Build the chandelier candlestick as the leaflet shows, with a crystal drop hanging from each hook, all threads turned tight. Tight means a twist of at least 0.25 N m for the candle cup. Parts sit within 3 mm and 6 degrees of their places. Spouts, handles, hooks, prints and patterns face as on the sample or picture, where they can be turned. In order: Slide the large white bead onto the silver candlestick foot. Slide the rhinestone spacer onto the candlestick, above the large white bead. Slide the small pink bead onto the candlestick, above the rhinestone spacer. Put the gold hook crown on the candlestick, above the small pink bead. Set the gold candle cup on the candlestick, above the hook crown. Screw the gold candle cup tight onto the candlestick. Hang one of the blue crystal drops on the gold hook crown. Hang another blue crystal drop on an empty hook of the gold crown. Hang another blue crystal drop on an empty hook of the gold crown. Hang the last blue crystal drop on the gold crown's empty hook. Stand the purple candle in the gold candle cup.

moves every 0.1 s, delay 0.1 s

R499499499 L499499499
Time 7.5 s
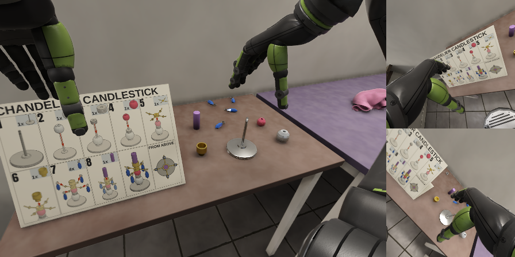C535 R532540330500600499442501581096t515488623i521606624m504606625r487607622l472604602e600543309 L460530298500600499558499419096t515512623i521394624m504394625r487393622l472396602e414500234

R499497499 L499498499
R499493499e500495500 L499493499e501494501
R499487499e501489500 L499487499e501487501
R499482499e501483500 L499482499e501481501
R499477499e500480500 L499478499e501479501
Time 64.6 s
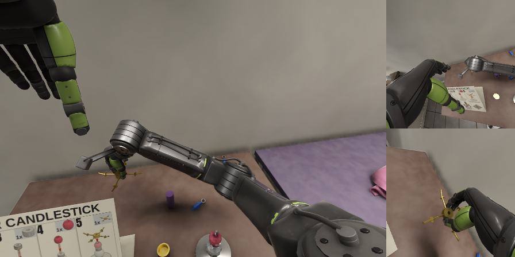C535 R442617347500600500430500571023t516528624i524566625m506566625r490542556l478542551e528601324 L461530298500600499558499419096t515512623i521394624m504394625r487393622l472396602e416500233

hold
hold
R499499498
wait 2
R500498499
hold
B495497502
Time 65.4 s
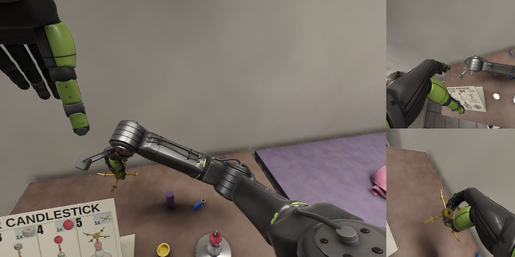C535 R442617346500600500430500571023t516528624i524566625m506566625r490542556l478542551e527601324 L461530298500600499558499419096t515512623i521394624m504394625r487393622l472396602e416500233

B486491506
B476485511
B467479515
B460473518
B454469520
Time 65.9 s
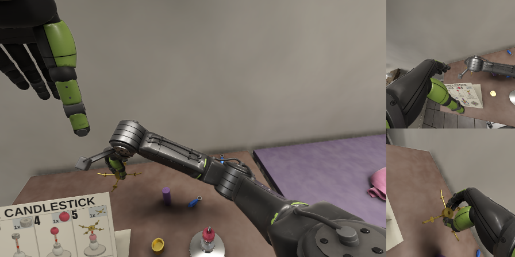C535 R443617346500600500430500571023t516528624i524566625m506566625r490542556l478542551e530601323 L462530297500600499558499419096t515512623i521394624m504394625r487393622l472396602e418500232

B449466522
B445464524
B445463525
B445464525
B447465524
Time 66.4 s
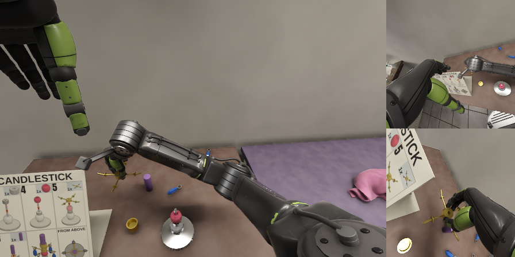C535 R442617346500600500430500571023t516528624i524566625m506566625r490542556l478542551e528601324 L461530298500600499558499419096t515512623i521394624m504394625r487393622l472396602e416500233

B452468522
B458472519
B465477516
B472482512
B481488508
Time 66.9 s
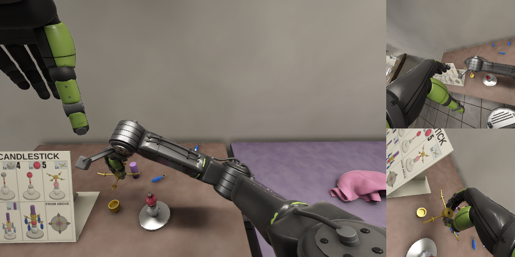C535 R441617347500600500430500571023t516528624i524566625m506566625r490542556l478542551e526601325 L460530299500600499558499419096t515512623i521394624m504394625r487393622l472396602e414501234

B492495504
hold
hold
hold
hold
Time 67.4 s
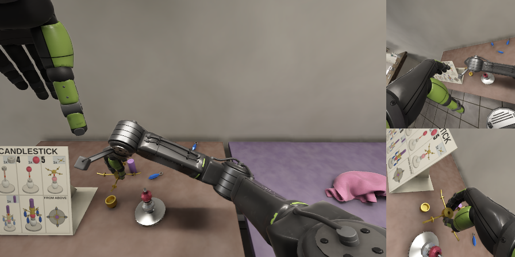C535 R441617347500600500430500571023t516528624i524566625m506566625r490542556l478542551e527601324 L460530298500600499558499419096t515512623i521394624m504394625r487393622l472396602e415501233

hold
hold
hold
hold
hold
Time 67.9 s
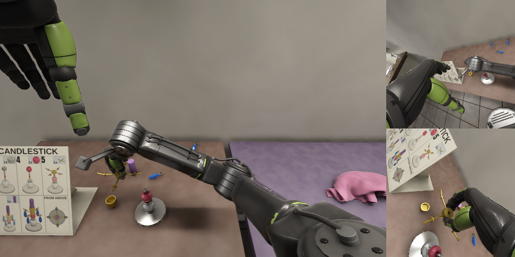C535 R442617347500600500430500571023t516528624i524566625m506566625r490542556l478542551e527601324 L461530298500600499558499419096t515512623i521394624m504394625r487393622l472396602e415500234

R511493497
R524488494
R535487492
R539490491
R540496492
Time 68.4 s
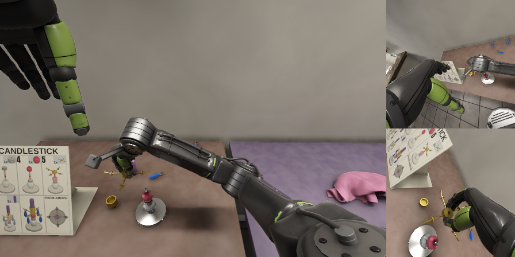C535 R451614345500600500430500571023t516528624i524566625m506566625r490542556l478542551e535601325 L461530298500600499558499419096t515512623i521394624m504394625r487393622l472396602e416500233

R539504492
R533509493
R525509494
R513504496
R504500497
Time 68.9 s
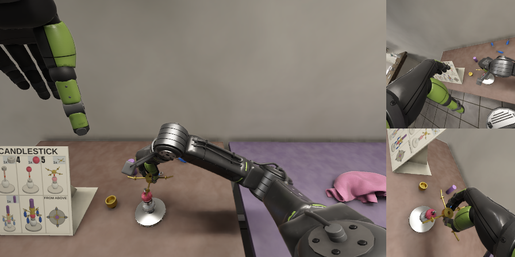C535 R468615342500600500430500571023t516528624i524566625m506566625r490542556l478542551e553603323 L461530298500600499558499419096t515512623i521394624m504394625r487393622l472396602e415500233

hold
hold
R494500495
R489502491500499500500t500517495r500501500
R487502489500498500500
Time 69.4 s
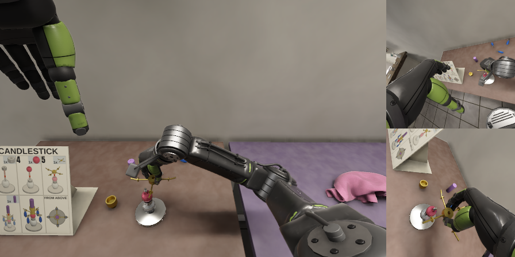C535 R469617340500600500430500571023t515528624i524566625m506566625r490542556l478542551e553604323 L461530298500600499558499419096t515512623i521394624m504394625r487393622l472396602e415500233

R487501489500498500500
R490502491500498500500
R494503494
R498503497
R499503498
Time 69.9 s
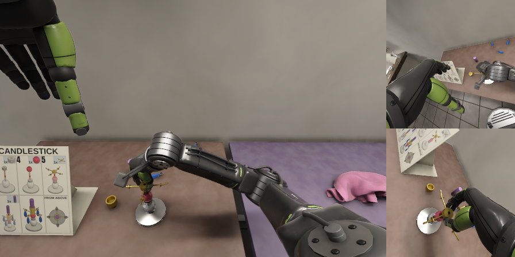C535 R464619336500600500427500569023t515528624i524566625m506566625r490543556l478542551e549606322 L461530298500600499558499419096t515512623i521394624m504394625r487393622l472396602e416500233

R500505498
R500505498
R500503499
hold
hold
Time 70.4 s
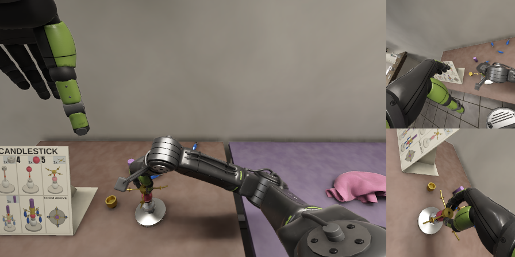C535 R463622336500600500427500569023t515528624i524566625m506566625r490543556l478542551e549607321 L461530298500600499558499419096t515512623i521394624m504394625r487393622l472396602e415500233

hold
R500505498
R500513498t501513496i499494498m500492496
R500511499t500505499i500498500m500497499
R500504499t500499500i500501500m500501500 L500499498
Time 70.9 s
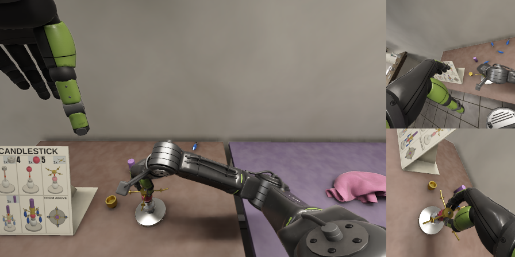C535 R464626336500600500427500569023t515528624i524566625m507566625r490543556l478542551e550608320 L461530298500600499558499419096t515512623i521394624m504394625r487393622l472396602e415500233

Rt500497500i500504500m500504501
Rt500496500i500506500m500505500
Rt500492500i500509500m500509500r500500503l501498502
Ri500506500m500506500r500499504l501497503
Rt500496500r500498507l500498505
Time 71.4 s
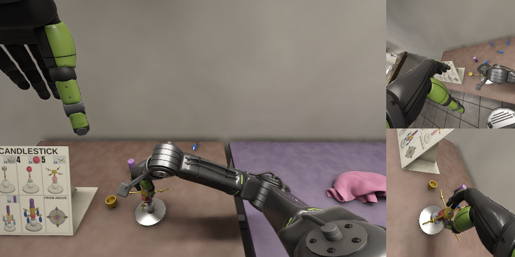C535 R463626336500600500427500569037t515521624i524574625m507573625r490542558l479541552e551608320 L461530298500600499558499419096t515512623i521394624m504394625r487393622l472396602e415500234

R500496498t500495500i500504500m500504500r500499504
R500482498r500501504
R498469499500499500500r500500502l501500502
R491468502500494500500r500500502
R482476506500488500500l501500502
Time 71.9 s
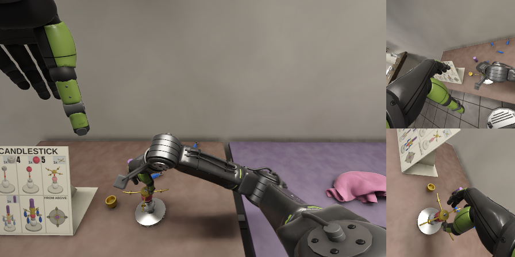C535 R463618336500600500426500568048t515515624i524578625m507579625r490541564l479539557e548606322 L461530298500600499558499419096t515512623i521394624m504394625r487393622l472396602e415500234

R476490508500484500500r500499501l500500502
R475504509500483500500r500499501
R474513509501482500500r500499501
R474515509501482500500
R474516507501482501500
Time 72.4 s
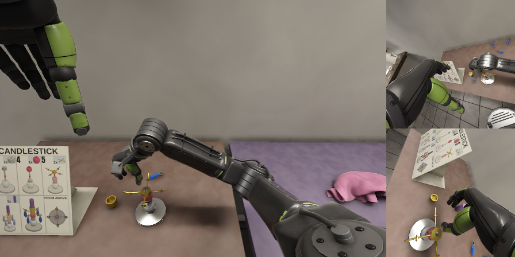C535 R450618342501600500409501542049t515515624i524578625m507579625r490540566l479539559e540602325 L461530298500600499558499419096t515512623i521394624m504394625r487393622l472396602e416500233

R473516505500482501500
R473516502500482500500
R473516500501482500500
R472518497501482500500
R473520494501483500500
